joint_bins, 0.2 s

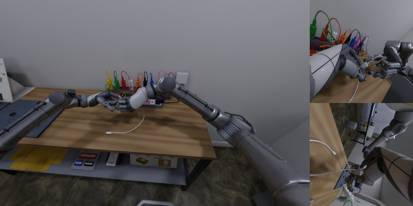R joints 56 21 -43 106 104 -56 -114, 527 204 180, 29 89 -36, -95 31 0, 15, tips 15 29 134, 16 73 136, 7 47 80, -11 43 71. L joints 15 64 -11 119 116 -46 31, 536 219 159, -28 -89 -36, -95 30 0, 3, tips 18 -38 122, 19 -65 123, 7 -49 68, -12 -47 60. Torso joints 650. Base. Head 4 42. Camera 138 8 555, 74 5 -67, 7 -100 0

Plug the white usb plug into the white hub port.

128 128 128 127 128 128 128 37 128 128 128 128 128 128 128 128 128 128 128 128 128 128 128 128 128 128 128 0 128 128 128 128 128 128 128 128 128 128 128 128 128 128 128 128 128 128
